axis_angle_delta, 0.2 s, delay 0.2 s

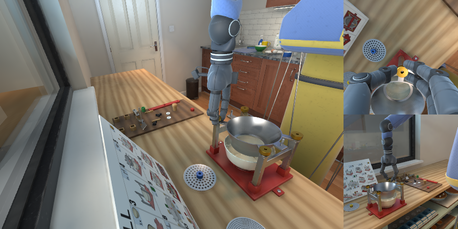R 663 -66 170, -1 -1 -100, -87 -49 1, 13, tips 0 -18 175, 15 15 177, -15 19 178. Base. Camera 1030 261 455, -44 -75 -49, -84 54 -6

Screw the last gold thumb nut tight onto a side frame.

position: 0.0 0.2 0.1; rotation: 0.04 -0.07 -1.00 4.7; gripper: 0.0; thumb: 0.0 2.3 -1.1; index: 0.0 -1.5 -0.7; middle: 0.0 -2.1 -0.8
base: 0.0 0.0 0.0
